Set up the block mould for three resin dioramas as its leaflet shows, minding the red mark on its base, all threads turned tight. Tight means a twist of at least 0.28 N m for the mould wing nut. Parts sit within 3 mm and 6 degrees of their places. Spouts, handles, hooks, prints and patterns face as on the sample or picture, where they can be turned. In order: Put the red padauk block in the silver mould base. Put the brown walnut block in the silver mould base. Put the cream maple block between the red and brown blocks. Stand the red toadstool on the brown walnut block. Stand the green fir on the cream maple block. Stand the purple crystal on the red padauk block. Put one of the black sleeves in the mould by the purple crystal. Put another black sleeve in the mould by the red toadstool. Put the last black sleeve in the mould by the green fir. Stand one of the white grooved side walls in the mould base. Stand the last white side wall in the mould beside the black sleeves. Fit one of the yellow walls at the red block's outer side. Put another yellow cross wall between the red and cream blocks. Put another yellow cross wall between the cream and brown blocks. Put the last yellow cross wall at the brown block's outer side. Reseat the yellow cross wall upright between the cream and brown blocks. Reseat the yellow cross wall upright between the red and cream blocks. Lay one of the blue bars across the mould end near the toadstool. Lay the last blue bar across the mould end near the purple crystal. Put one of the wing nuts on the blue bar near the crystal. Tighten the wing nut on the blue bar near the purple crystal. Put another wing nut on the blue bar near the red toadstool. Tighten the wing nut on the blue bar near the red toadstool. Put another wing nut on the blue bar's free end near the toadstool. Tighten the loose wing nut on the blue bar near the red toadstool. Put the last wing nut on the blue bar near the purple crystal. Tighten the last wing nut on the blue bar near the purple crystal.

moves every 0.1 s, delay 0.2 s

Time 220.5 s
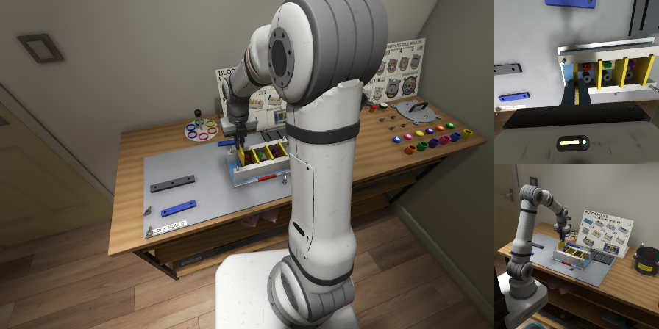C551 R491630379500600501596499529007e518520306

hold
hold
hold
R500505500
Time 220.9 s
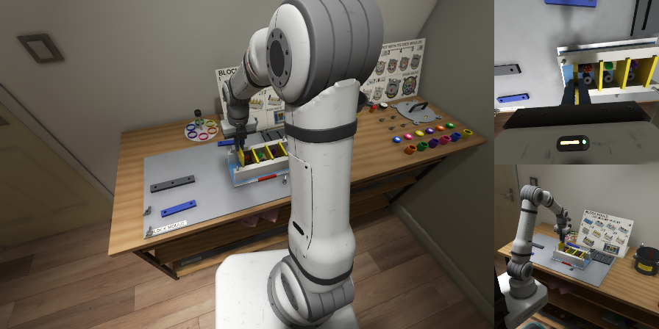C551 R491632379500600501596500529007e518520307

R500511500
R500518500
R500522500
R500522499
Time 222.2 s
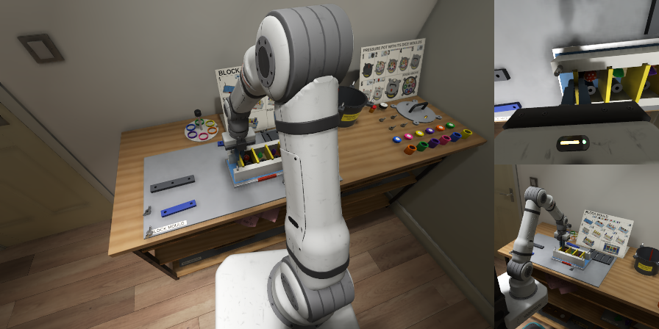C551 R491645379500600500596499529007e515524315

hold
hold
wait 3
R500492500
R500482500
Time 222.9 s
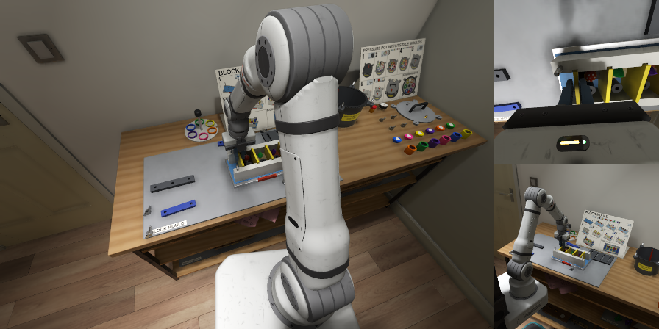C551 R491645379500600500596499529014e515524314

R498468498501502500500
R495462494500506500500
R483472483500517500500
R472491473500528500522
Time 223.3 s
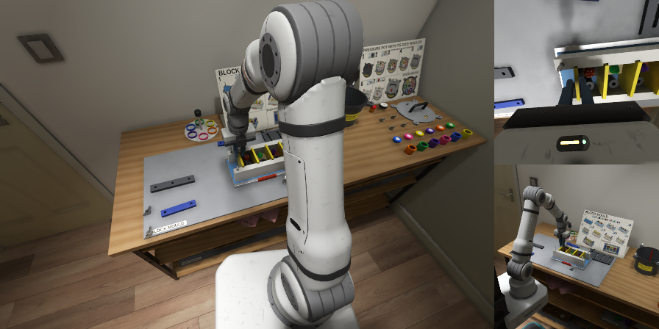C551 R491636378500600501596499527014e517520307

R464508466500535500500
R463517465499538501500
R463522464499539501500
R463523464500538500500
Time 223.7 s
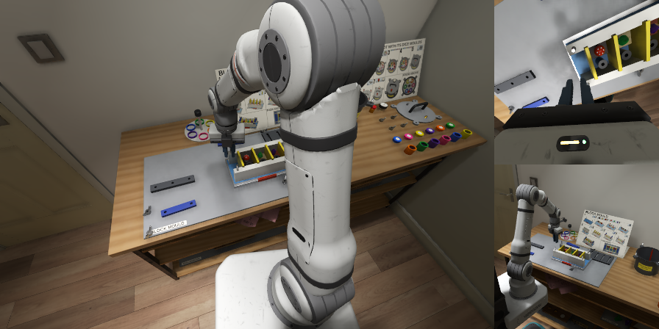C551 R479634367501600501599500486023e513519301

R463522464500538500500
R463522464500538501500
R464523465500538501500
R466523467499536500500
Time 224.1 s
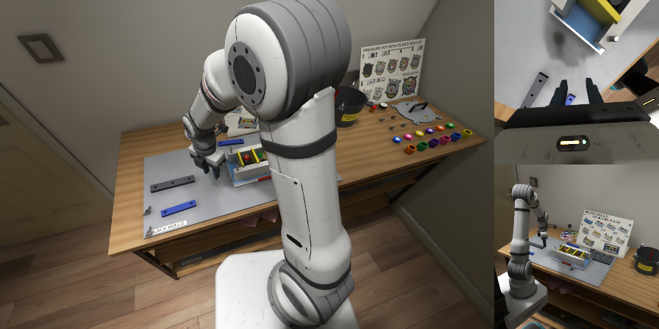C551 R463643352501600501577500436036e504521300

R474522475499527500500
R483520485500518501500
R493515492500509501500
R497510497500504501500
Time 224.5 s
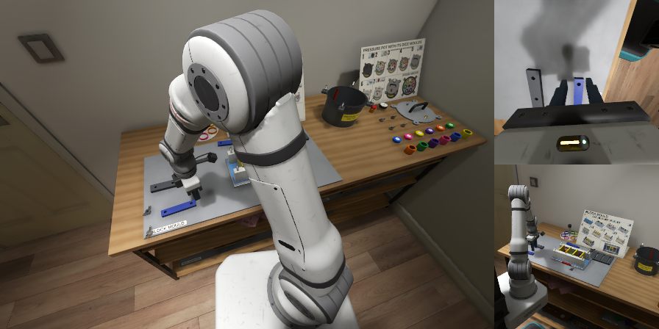C551 R451652341501600500545500410036e496523300

R499506499
R500503500
hold
hold
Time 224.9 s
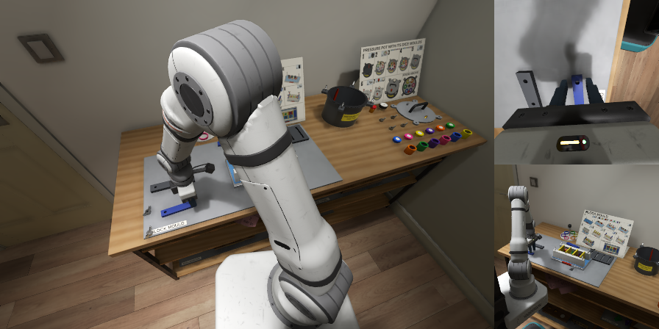C551 R449657338500600500536500407036e493525301

R500500500
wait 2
R500506499
R500511499
R500514500
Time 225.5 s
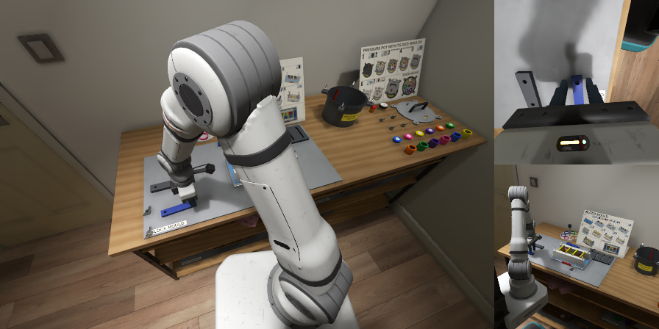C551 R449657338500600500536500407036e493525301

R500513500
R500508500
hold
hold
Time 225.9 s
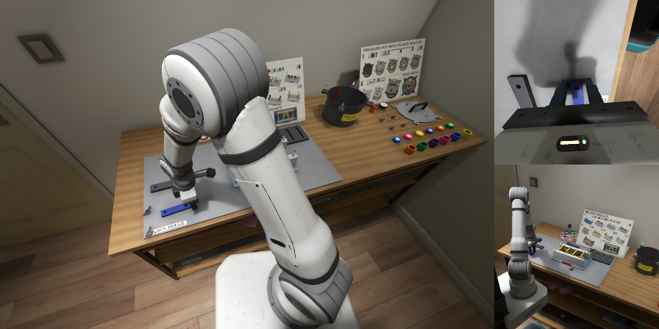C551 R449663338500600500536500407036e489528304

R500499499500500500478
R500500500
hold
hold
hold
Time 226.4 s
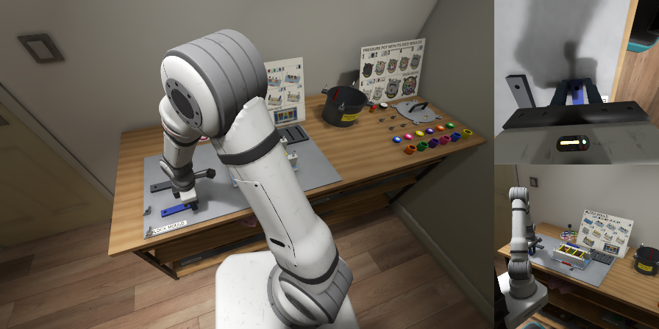C551 R448663338500600500536500407025e489528304

hold
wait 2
R502492502500498500500
R504483506500494500500
R512474518500484500500
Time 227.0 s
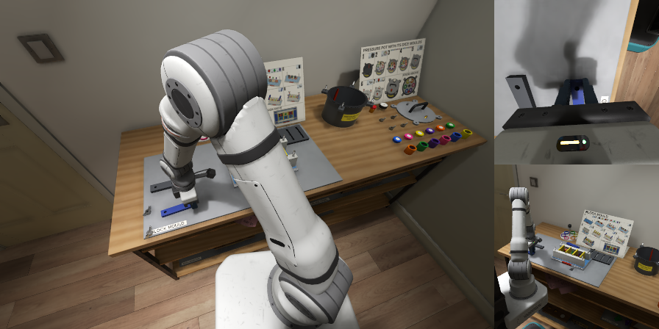C551 R449663338500600500537500407023e490528304

R520471529500475500500
R525471538500468500500
R527472541500464500500
R528474543500462500500
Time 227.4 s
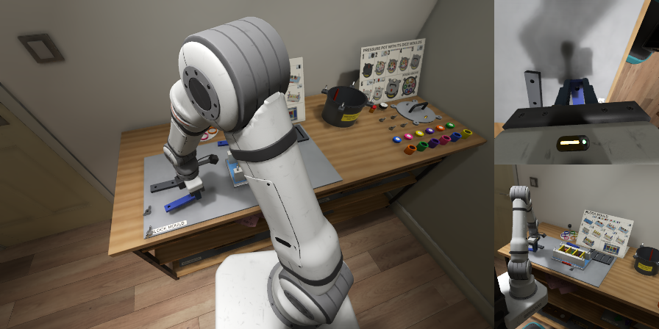C551 R453654345500600500556500417023e496524303

R528474543500462500500
R528474543500462500500
R528474543500462500500
R529475543500463500500
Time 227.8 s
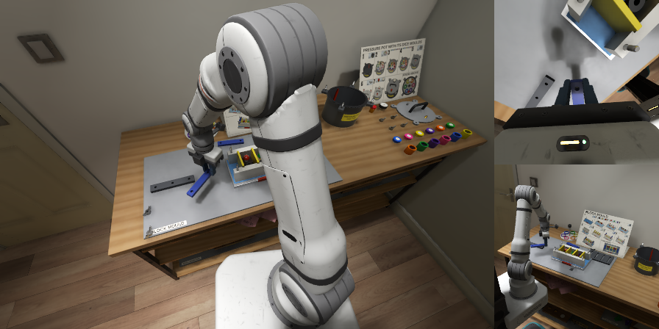C551 R465642363500600500590500457023e505522306

R527478541500464500500
R522487533501471500500
R516498523501479500500
R509505513500488499500
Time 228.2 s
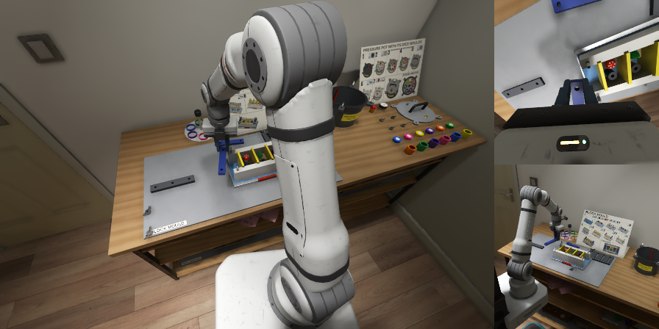C551 R479631382499600500599501515023e512524312

R503507506500494499500
R500505501500498500500
R500502499
hold
